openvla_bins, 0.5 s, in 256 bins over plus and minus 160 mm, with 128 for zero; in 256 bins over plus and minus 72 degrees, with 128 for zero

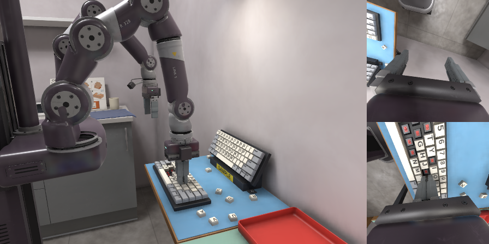R -3 175 705, 2 98 22, 95 -9 30, 5. L -148 -40 1049, 2 97 22, -44 -19 88, 94. Base. Camera 369, -2 -97 -22

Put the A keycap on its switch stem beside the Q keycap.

141 111 91 128 122 127 64 129 128 128 128 128 128 255 128 128 128
